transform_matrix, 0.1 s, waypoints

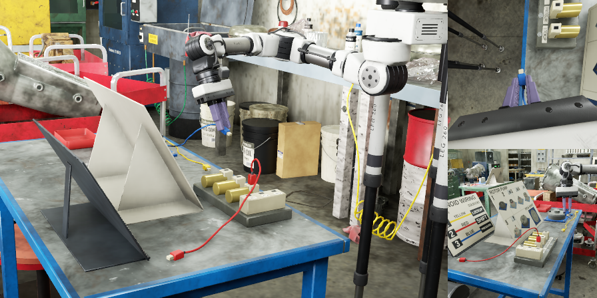R 665 -124 140, -19 35 -92, 92 38 -5, 15. Base. Camera 1314 1380 527, -38 -88 -27, -92 39 3
matrix: -0.333 0.923 -0.191 0.665 0.856 0.381 0.350 -0.124 0.396 -0.047 -0.917 0.140; gripper: 0.015
base: 0.000 0.000 0.000

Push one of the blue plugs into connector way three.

matrix: -0.357 0.921 -0.157 0.690 0.906 0.382 0.182 -0.062 0.227 -0.078 -0.971 0.175; gripper: 0.007
